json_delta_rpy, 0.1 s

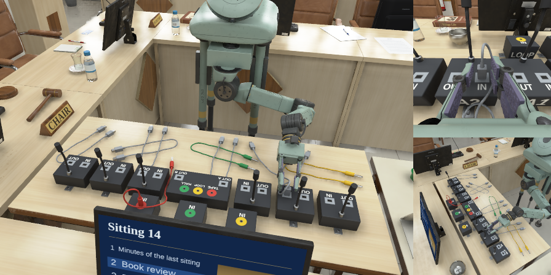R 842 283 78, 95 -1 -32, -1 -100 1, 32. Base. Camera 1645 162 827, -79 -14 -60, -19 98 1

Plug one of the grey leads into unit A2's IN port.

{"arm": {"position": {"x": -10.3, "y": -0.3, "z": 4.2}, "rotation": {"roll": 0.0, "pitch": 0.5, "yaw": 0.0}}}
